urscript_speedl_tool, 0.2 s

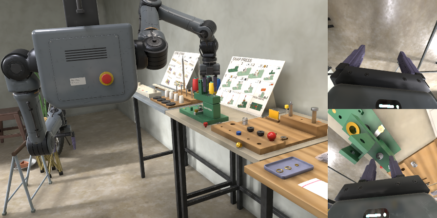R 204 308 1441, -2 100 0, 99 2 -12, 39. L -583 595 1514, 0 100 0, -98 0 -19, 94. Base. Camera 1268, -2 26 96, 100 7 0

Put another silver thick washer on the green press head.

speedl(in_tool([-0.142, 0.114, -0.068, 0.09, 0.00, 0.38]), a=5) # right
rq_move(150) # right
speedl(in_tool([0.000, 0.000, 0.000, 0.00, 0.00, 0.00]), a=5) # left
rq_move(0) # left
set_base([0.000, 0.000, 0.00])
